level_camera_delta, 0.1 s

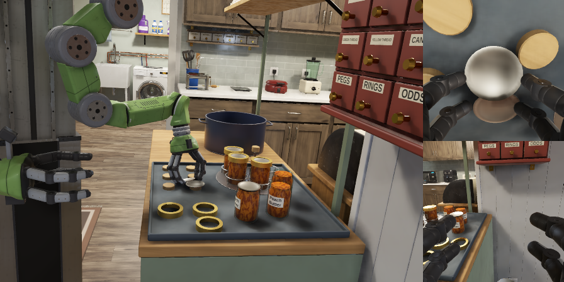R -224 255 630, 96 0 27, 27 0 -96, 81, tips 18 -49 147, 18 48 146, -18 48 146, -18 -49 147. L -47 452 1137, 22 95 -21, 84 -7 54, 59, tips 18 37 147, 18 -38 147, -18 -33 146, -18 33 146. Base. Camera 485, 2 27 96, 100 -7 0

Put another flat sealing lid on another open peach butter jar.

R500500500500500500501t500500500i500500500m500500500r500500500 L500496500500500500485t500497500i500505500m500500500r500500500 B500500500
